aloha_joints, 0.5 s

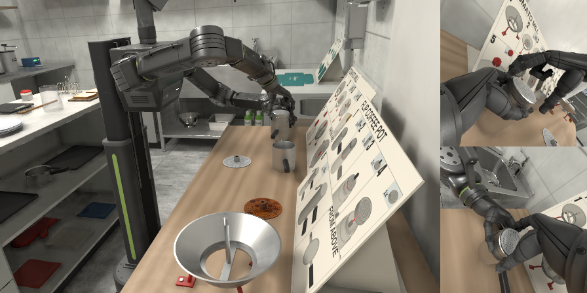R joints 108 18 -115 98 74 -44 55, 535 40 110, -2 -2 -100, 81 59 -3, 80, tips 13 -6 105, 20 86 105, 5 87 105, -8 34 51, -18 34 46. L joints 30 38 -42 94 118 -30 19, 538 44 83, -17 -98 -8, -98 17 7, 59, tips 14 -6 104, 18 -77 106, 4 -79 105, -10 -80 102, -23 -78 91. Torso joints 704. Base. Camera 612 -1160 461, -24 90 -38, 97 23 -6
[0.530, 0.657, -0.732, 1.633, 2.052, -0.522, 0.331, 0.73, 0.014, -0.006, 0.104, 0.018, -0.077, 0.106, 0.004, -0.079, 0.105, -0.010, -0.080, 0.102, -0.023, -0.078, 0.091, 1.887, 0.316, -2.006, 1.713, 1.298, -0.772, 0.957, 0.99, 0.013, -0.006, 0.105, 0.020, 0.086, 0.105, 0.005, 0.087, 0.105, -0.008, 0.034, 0.051, -0.018, 0.034, 0.046, 0.704, 0.000, 0.000, 0.000]

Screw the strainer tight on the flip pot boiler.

[0.530, 0.657, -0.733, 1.633, 2.053, -0.523, 0.335, 0.55, 0.015, -0.041, 0.097, 0.018, -0.062, 0.106, 0.004, -0.067, 0.104, -0.010, -0.075, 0.102, -0.023, -0.075, 0.092, 1.587, 0.332, -1.646, 1.323, 2.045, -1.017, -0.797, 0.88, 0.013, 0.000, 0.104, 0.020, 0.079, 0.105, 0.005, 0.079, 0.105, -0.008, 0.034, 0.055, -0.017, 0.032, 0.049, 0.704, 0.000, 0.000, 0.000]
